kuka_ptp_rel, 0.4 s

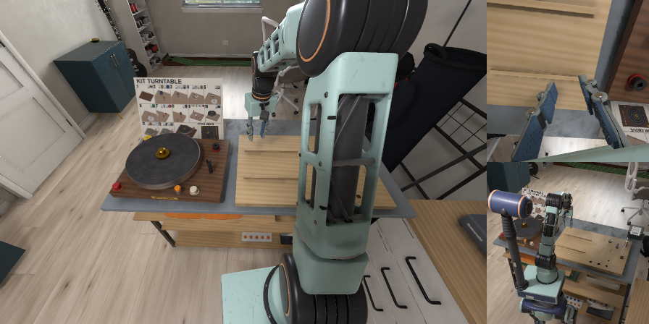R joints 8 26 9 95 -4 52 -9, 569 -9 163, 12 1 -99, -20 98 -2, 40. Torso joints 356. Base. Camera -2 124 640, 66 -9 -74, -14 -99 0

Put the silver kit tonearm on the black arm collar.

PTP_REL {A1 10.71, A2 1.37, A3 -2.31, A4 -1.35, A5 3.23, A6 -1.86, A7 -9.96}
